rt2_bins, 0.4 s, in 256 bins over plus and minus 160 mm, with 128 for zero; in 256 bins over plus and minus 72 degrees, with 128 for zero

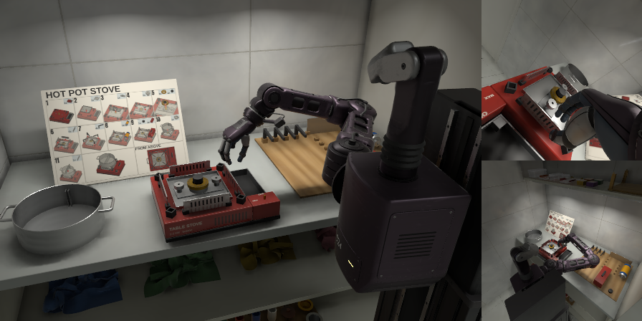R 286 -415 125, 9 -1 -100, 95 29 8, 21, tips 13 23 105, 20 56 105, 6 56 105, -8 34 56, -18 32 50. Base. Camera 407 556 643, -13 -87 -47, -99 14 1

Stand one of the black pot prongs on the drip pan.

0 90 53 137 120 126 124 189 128 128 128 128 128 128 128 128 128 128 128 128 128 128 128 128 128 128
